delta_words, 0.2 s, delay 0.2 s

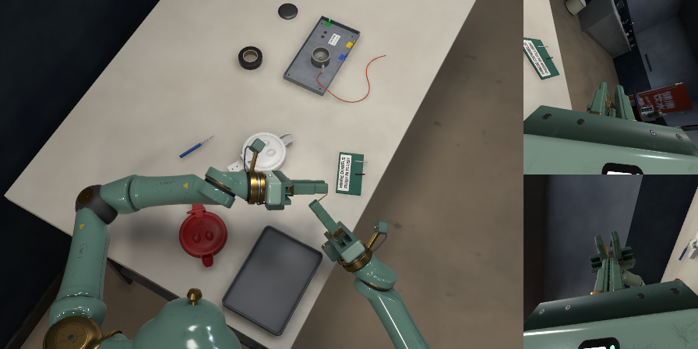R 79 1167 467, -61 -50 61, -13 82 55, 1. L 88 1146 504, 98 19 8, 19 -77 -60, 16. Camera 1331, -3 91 42, 100 3 0

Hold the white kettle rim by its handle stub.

R right 3 up 14 away 11 tipaway 5 cw 4 tipright 13 close 1 L left 38 down 19 away 31 tipaway 4 cw 3 tipleft 15
